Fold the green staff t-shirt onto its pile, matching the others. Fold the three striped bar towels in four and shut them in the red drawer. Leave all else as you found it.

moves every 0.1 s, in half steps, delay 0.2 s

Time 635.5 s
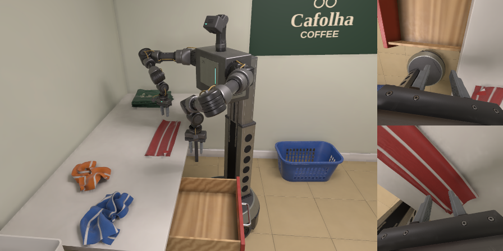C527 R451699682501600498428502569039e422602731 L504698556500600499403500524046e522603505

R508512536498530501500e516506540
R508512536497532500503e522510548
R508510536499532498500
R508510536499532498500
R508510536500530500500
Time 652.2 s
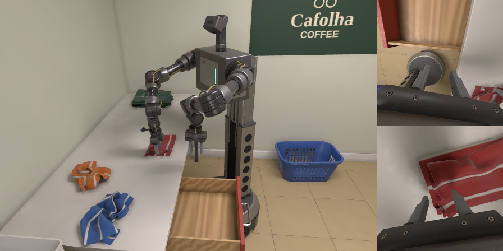C527 R444724601502599511514489598054e441622644 L504698556500600499403500524046e521603505

R500514500
hold
hold
hold
R501504504502500499496
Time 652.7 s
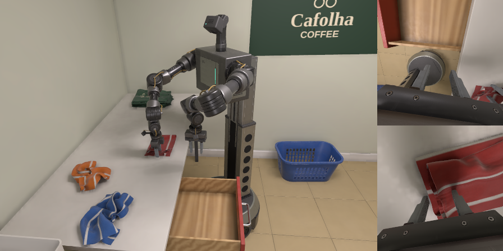C527 R444727600502599510514489598054e443625644 L504698556500600499403500524046e521603505

R502504506503500498491
R500504507
R503504510504500499487
R501504512504500499500
R501504512504500499494
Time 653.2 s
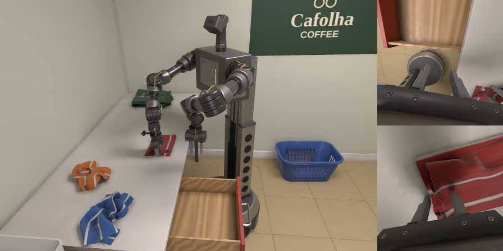C527 R444727601502599511514488598041e443625644 L504698556500600499403500524046e522603505

R502504513504500499500
R501504512504500499495
R502504513506500498500
R503504510506500498495
R502504513
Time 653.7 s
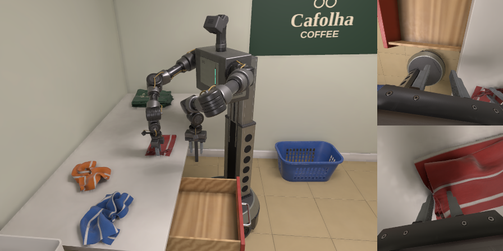C527 R444727602502599513514487598031e443625643 L504698556500600499403500524046e522603505

R501504512504500499495
R502504513
R501504512504500499495
R501504512
R501504509504500499494
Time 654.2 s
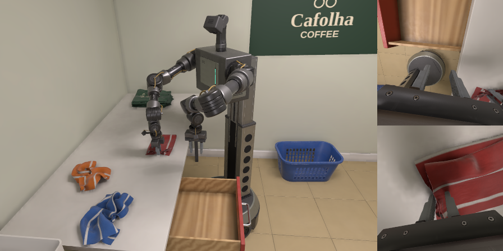C527 R444728604502599516514484598019e443625643 L504698556500600499403500524046e521603505

R501504509
R503504508503500498494
R501504509503500498500
R501506509503500498496
R501508509503500500500
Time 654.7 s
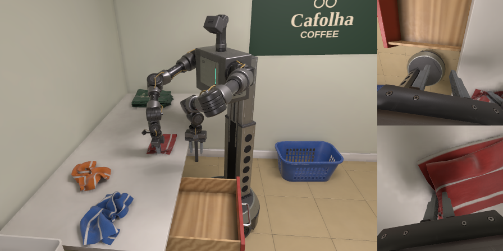C527 R444727605503598518514481597010e443625643 L504698556500600499403500524046e521603505

R501510509503500500495
R501508509502500499495
R501512509502500499500
hold
hold
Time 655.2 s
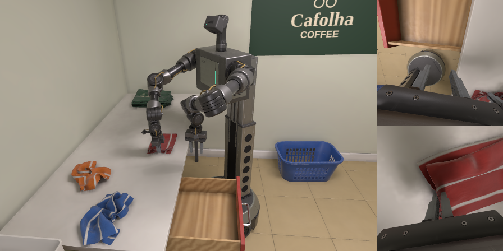C527 R445727607503598520514479597007e443625643 L504698556500600499403500524046e521603505

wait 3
R502504506497500500500
R502494506494500499500
R500482507493500500500
R501470504490500500500
R501458504488500501500
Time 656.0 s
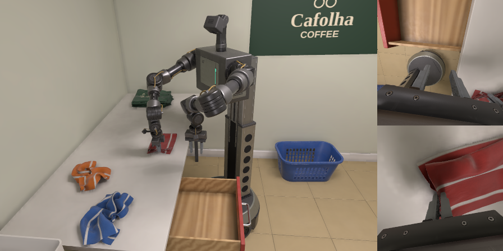C527 R445725607503598519514481597005e441623645 L504698556500600499403500524046e521603505

R502452506488500501500
R501452512491500501490
R502454513493500500500e473462534
R502458513493500500500e476466532
R502464513493500500500e479472530
